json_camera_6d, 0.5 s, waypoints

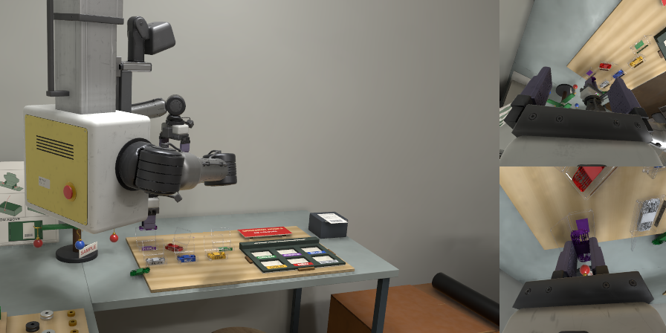R -352 199 1912, -6 97 22, 37 23 -90, 24. L -282 -57 2053, -7 97 22, 79 18 -59, 94. Base. Camera 1493, 7 -97 -22
{"right": {"position": [-0.352, 0.199, 1.912], "rotation": [0.926, -0.025, 0.376, 0.372, 0.228, -0.900], "gripper": 0.024}, "left": {"position": [-0.282, -0.057, 2.053], "rotation": [0.614, -0.132, 0.778, 0.786, 0.184, -0.590], "gripper": 0.094}, "base": [0.000, 0.000, 0.000]}

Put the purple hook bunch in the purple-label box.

{"right": {"position": [-0.356, 0.256, 1.924], "rotation": [0.926, -0.025, 0.376, 0.372, 0.228, -0.900], "gripper": 0.021}, "left": {"position": [-0.283, -0.057, 2.053], "rotation": [0.614, -0.131, 0.778, 0.786, 0.184, -0.590], "gripper": 0.094}, "base": [0.000, 0.000, 0.000]}
